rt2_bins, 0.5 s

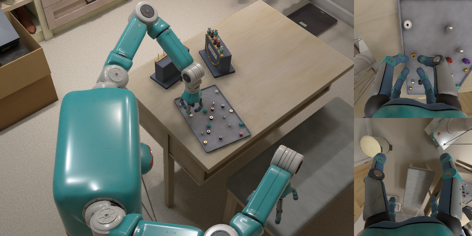R 528 -178 302, 0 0 -100, 0 100 0, 126, tips 0 -73 123, 72 0 123, 0 72 123, -72 0 123. L 345 392 60, 0 0 -100, 40 92 0, 28, tips 0 21 123, 20 0 123, 0 -21 123, -21 0 123. Base. Camera 173 -791 1514, 6 61 -79, 100 -8 1

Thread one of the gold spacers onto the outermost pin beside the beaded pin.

0 128 128 128 128 128 128 0 128 128 128 128 128 128 128 128 128 128 128 128 128 127 111 128 128 128 217 128 124 126 121 128 126 128 134 125 135 128 126 128 128 128
